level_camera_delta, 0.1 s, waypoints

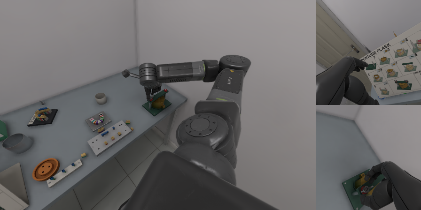R -7 439 498, 0 100 0, 23 0 97, 35, tips 14 22 124, 23 72 125, 6 71 125, -10 40 64, -22 40 58. L -491 253 -215, -30 94 17, 81 34 -47, 96, tips 15 12 123, 21 -106 124, 4 -106 125, -13 -107 122, -28 -104 102. Base. Head -60 43. Camera 1318, 6 71 70, 100 -9 0

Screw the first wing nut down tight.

R503480500500501500499t501500500i500499500m499500500r500500501l500500500 L499500500500500499500 B500499500
